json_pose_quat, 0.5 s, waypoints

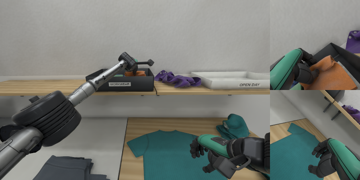R 451 -163 983, 15 6 -99, 92 36 16, 30, tips 15 24 125, 21 69 125, 4 69 126, -13 70 121, -28 72 109. L 835 110 1206, 61 4 -79, -79 -4 -61, 5, tips 15 -42 122, 22 -62 126, 4 -61 126, -13 -54 122, -28 -56 109. Base. Head 8 12. Camera 157 13 1336, 93 14 -33, 14 -99 -2
{"right": {"position": [0.451, -0.163, 0.983], "rotation": [0.043, 0.564, 0.822, 0.066], "gripper": 0.030, "thumb": [0.015, 0.024, 0.125], "index": [0.021, 0.069, 0.125], "middle": [0.004, 0.069, 0.126], "ring": [-0.013, 0.070, 0.121], "little": [-0.028, 0.072, 0.109]}, "left": {"position": [0.835, 0.110, 1.206], "rotation": [0.237, -0.688, 0.650, -0.219], "gripper": 0.005, "thumb": [0.015, -0.042, 0.122], "index": [0.022, -0.062, 0.126], "middle": [0.004, -0.061, 0.126], "ring": [-0.013, -0.054, 0.122], "little": [-0.028, -0.056, 0.109]}, "base": [0.000, 0.000, 0.000], "head": [0.139, 0.209]}

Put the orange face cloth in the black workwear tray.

{"right": {"position": [0.448, -0.163, 0.985], "rotation": [0.045, 0.563, 0.822, 0.068], "thumb": [0.015, 0.025, 0.125]}, "left": {"position": [0.830, 0.110, 1.210], "rotation": [0.239, -0.688, 0.649, -0.221], "gripper": 0.000, "thumb": [0.018, -0.059, 0.114], "index": [0.020, -0.046, 0.120], "middle": [0.005, -0.052, 0.122]}, "base": [-0.001, 0.000, 0.000], "head": [0.138, 0.212]}
